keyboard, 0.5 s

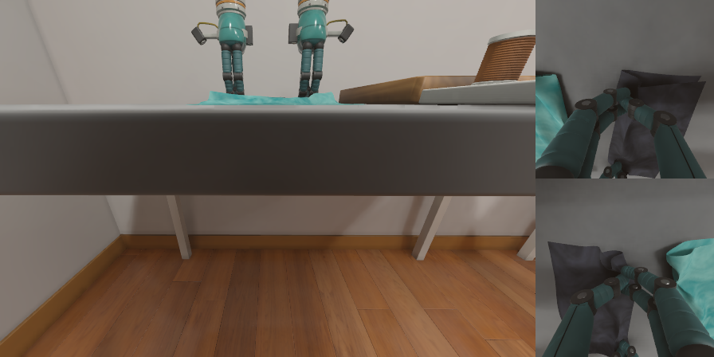R 89 -14 454, 0 100 -1, 0 -1 -100, 0, tips 0 -3 144, 12 3 146, -12 -5 144. L -73 -14 464, 1 100 -1, 0 1 100, 0, tips 0 1 144, 12 -1 146, -12 0 146. Base. Head 0 23. Camera 3, 0 39 92, 100 0 0

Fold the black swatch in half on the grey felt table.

R> r6 thumb 0 -4 2 index 0 3 1 middle 0 5 1 L> r5 thumb 0 4 3 index 0 -4 2 middle 0 -3 2
